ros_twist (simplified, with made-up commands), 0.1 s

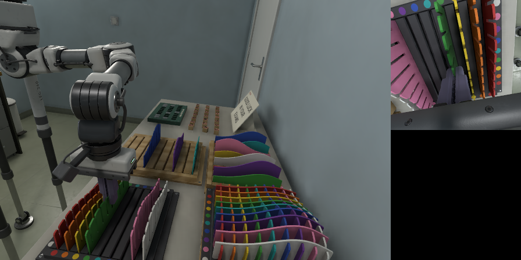R 700 -363 48, 1 5 -100, -100 1 -1, 2. Base. Camera 885 -706 397, -4 90 -43, 99 9 10

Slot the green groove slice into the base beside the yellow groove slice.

twist: {linear: {x: -0.008, y: 0.006, z: -0.027}, angular: {x: -0.14, y: 0.02, z: 0.01}}
gripper: {position: 0.000}
cmd_vel: {linear: {x: 0.000, y: 0.000}, angular: {z: 0.00}}
